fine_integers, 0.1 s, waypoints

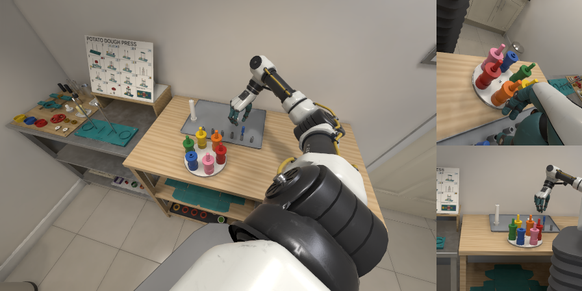R 383 -522 147, 0 1 -100, 26 97 1, 27, tips 15 26 124, 24 68 126, 6 68 125, -10 41 65, -21 39 60. Base. Head -44 50. Camera 51 -61 648, 45 -45 -77, -70 -72 0
38320,-52202,14666,-4122,-31137,-218,2734,1486,2581,12433,2372,6790,12573,639,6840,12549,-978,4070,6523,-2146,3909,5971,0,0,0,-7709,8680

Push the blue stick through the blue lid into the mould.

37773,-54006,13733,-4088,-31058,-706,2746,1482,2592,12433,2374,6785,12575,635,6896,12564,-982,4057,6521,-2091,3910,5915,-3,-35,-2,-7613,8614
